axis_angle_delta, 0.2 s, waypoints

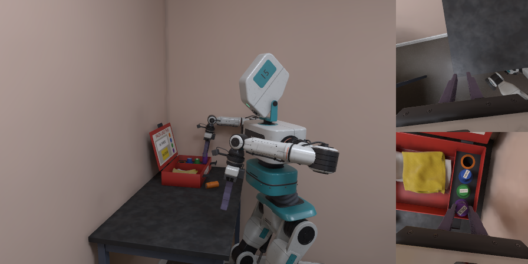R 187 -628 120, 15 -9 -98, -49 -87 0, 37. L 417 285 172, 20 -2 -98, -50 -86 -9, 29. Base. Camera 836 1263 669, -29 -94 -19, -95 30 0

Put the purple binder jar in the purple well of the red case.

right position: 0.0 0.1 -0.6; gripper: 2.7
left position: 0.0 0.0 0.0
base: 0.0 0.0 0.0
